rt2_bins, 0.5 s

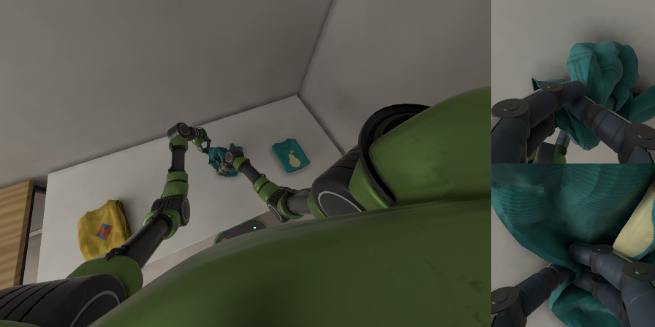R 514 -49 21, 35 3 -94, 38 -92 11, 0, tips 0 -6 146, 12 5 148, -12 5 146. L 611 -7 154, -12 -12 -99, 58 -82 3, 0, tips 0 3 144, 12 1 145, -12 -5 148. Base. Camera 91 -24 964, 39 -17 -90, -39 -92 0

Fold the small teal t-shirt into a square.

0 103 136 134 132 132 114 255 128 128 128 128 128 128 128 128 128 112 133 115 129 126 119 255 128 128 128 128 128 128 128 128 128 128 128 128
